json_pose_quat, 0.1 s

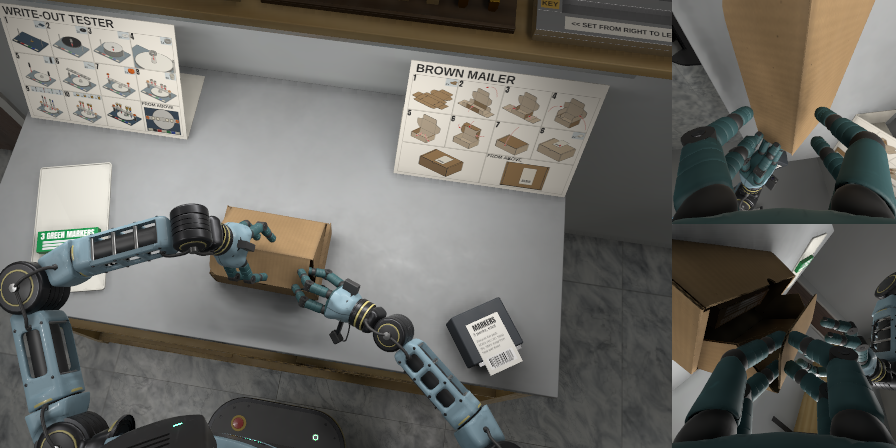R 448 -73 978, 38 91 -19, -57 39 72, 0, tips 19 -4 130, 19 11 130, -19 7 129, -19 -7 131. L 470 18 1024, 11 -38 -92, 99 -2 13, 63, tips 19 40 131, 19 -40 131, -19 -39 131, -19 39 131. Base. Camera 169 -214 2165, 33 7 -94, 17 -98 -2
{"right": {"position": [0.448, -0.073, 0.978], "rotation": [0.344, -0.134, 0.760, 0.536], "gripper": 0.000, "thumb": [0.019, -0.004, 0.130], "index": [0.019, 0.011, 0.130], "middle": [-0.019, 0.007, 0.129], "ring": [-0.019, -0.007, 0.131]}, "left": {"position": [0.470, 0.018, 1.024], "rotation": [0.180, 0.710, 0.675, -0.091], "gripper": 0.063, "thumb": [0.019, 0.040, 0.131], "index": [0.019, -0.040, 0.131], "middle": [-0.019, -0.039, 0.131], "ring": [-0.019, 0.039, 0.131]}, "base": [0.000, 0.000, 0.000]}

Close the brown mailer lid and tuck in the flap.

{"right": {"position": [0.448, -0.074, 0.978], "rotation": [0.345, -0.136, 0.760, 0.534], "thumb": [0.018, 0.002, 0.127], "index": [0.019, -0.001, 0.125], "middle": [-0.019, 0.000, 0.126], "ring": [-0.019, 0.008, 0.123]}, "left": {"position": [0.479, 0.006, 0.998], "rotation": [0.188, 0.712, 0.671, -0.083], "gripper": 0.064, "middle": [-0.019, -0.040, 0.131], "ring": [-0.019, 0.040, 0.131]}}
